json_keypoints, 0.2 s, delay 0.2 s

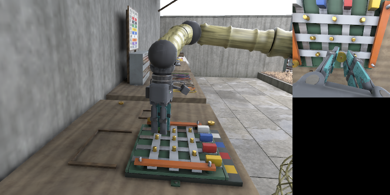R 774 20 99, 0 0 -100, 48 88 0, 25. Base. Camera 907 664 373, -13 -96 -26, -99 13 1
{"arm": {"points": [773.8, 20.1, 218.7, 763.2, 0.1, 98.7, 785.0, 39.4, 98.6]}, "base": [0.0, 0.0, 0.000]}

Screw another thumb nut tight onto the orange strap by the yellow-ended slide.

{"arm": {"points": [821.1, 88.2, 218.6, 823.9, 78.2, 98.6, 821.6, 98.1, 98.6]}, "base": [0.1, 0.0, 0.000]}
